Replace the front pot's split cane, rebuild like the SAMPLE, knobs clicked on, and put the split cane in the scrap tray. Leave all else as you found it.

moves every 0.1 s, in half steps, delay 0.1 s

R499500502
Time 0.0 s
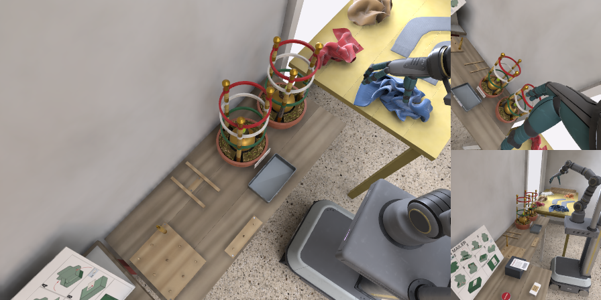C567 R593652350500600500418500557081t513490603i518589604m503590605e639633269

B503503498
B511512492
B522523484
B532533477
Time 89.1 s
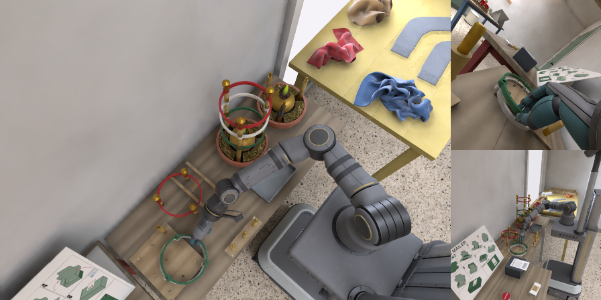C567 R474764279479595477437469429003t513531604i520546606m506547605e567705340

R499516504494514500500
R501520504
R501518502498506501500
R501512502
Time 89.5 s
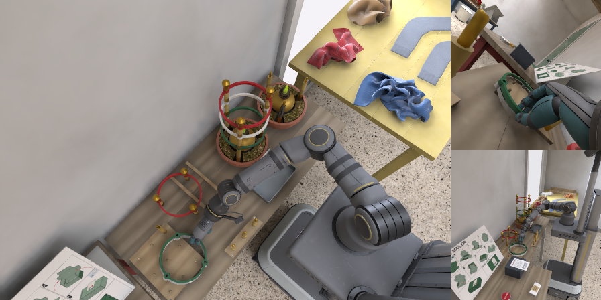C567 R474767279478594476433467434003t513531604i520546606m506547605e568705340

hold
hold
hold
Rt501506498i499496498m499495497
R500496500t500502499i500499499m500498499
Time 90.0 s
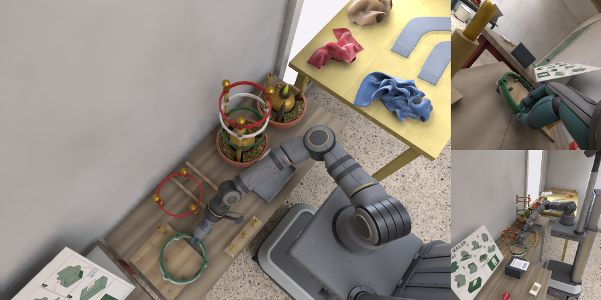C567 R474768279477594476433467434003t513531604i520546605m506547605e568707340

Rt500499500i500501500m500501500
Rt500499500i500502500m500502500
Rt500499500i500502500m500503500
R502496501t500501500i500501500m500501500
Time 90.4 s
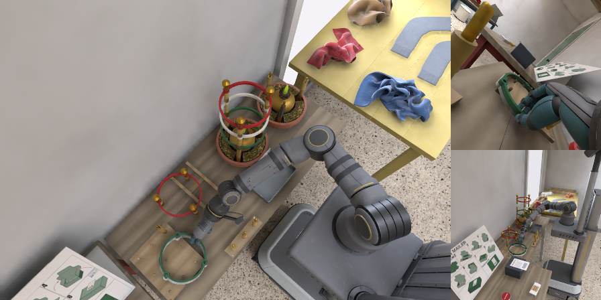C567 R474767279477594476433467434007t513529604i520548605m505549605e568706340

R502484501t500497500i500503500m500503500
R503468503t500491500i500510500m500509500
R509444505501502498500t500490500i500511500m500510500e513460512
R519424508501504496500
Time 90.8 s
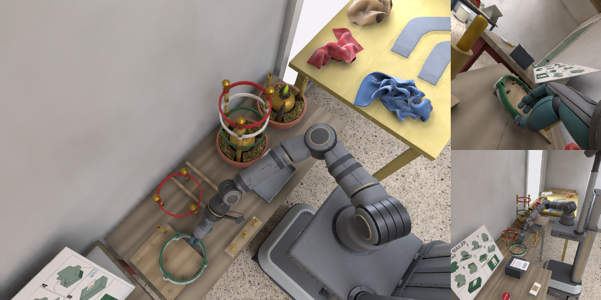C567 R474764279477594476433467434017t513525604i520554605m505554605e568705341

R532404511502506494500i500504500
R545390517500508492500
R556384523501510490500
R563386527501512490500
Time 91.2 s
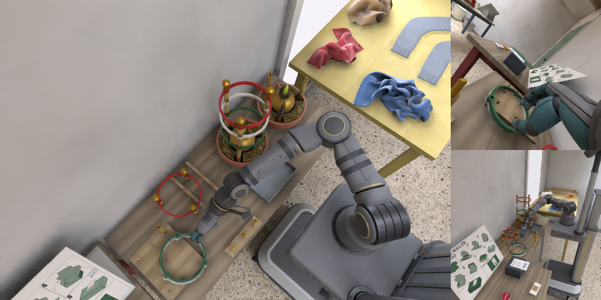C567 R480747282480595478429470437028t513519604i520560605m505560605e573691344

R568392532501514490500
R572396538501516490500e595430496
R578404546501520488500e605442491
R583410551501522488500
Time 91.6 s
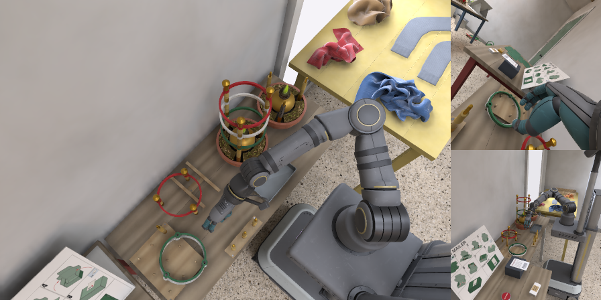C567 R492728288483597480422475443028t513519604i520560605m505560605e587675344

R587418559501524488500
R590426564501526490500
R593436569501528490500
R595444574502530492500
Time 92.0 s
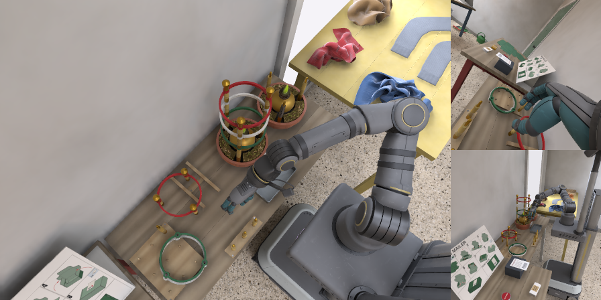C567 R507715298486598484412481456028t513519604i520560605m505560605e608667341

R594454579502532492500
R594460584500532492500e610520443
R591468589501534490500e598526443
R590474591501534490500e586526440
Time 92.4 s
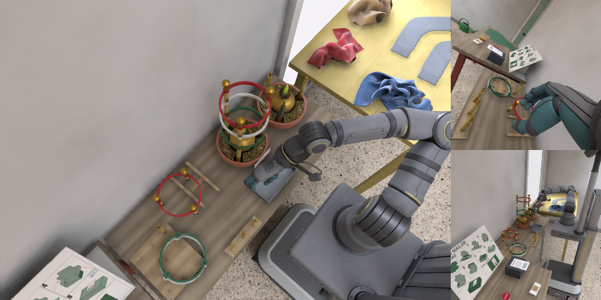C567 R524707312488598487405485473028t513519604i520560605m505560605e629668332

R587480596502536492500
R582486597502538492500
R577492601502538492500
R572498604502540492500
